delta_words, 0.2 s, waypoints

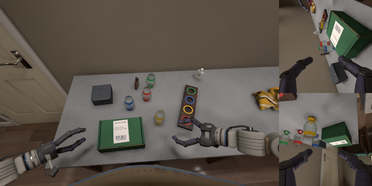R 167 543 199, -71 59 38, -46 0 -89, 60, tips 0 -39 146, 0 38 146. L -238 537 170, 73 34 59, -26 94 -21, 59, tips 0 38 146, 0 -38 147. Base. Head -4 54. Camera 1586, 0 81 59, 100 0 0

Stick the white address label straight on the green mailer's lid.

R right 33 up 6 away 2 cw 3 tipleft 1t500500500i500500500 L right 0 close 1t500500500i500500500 B500500500
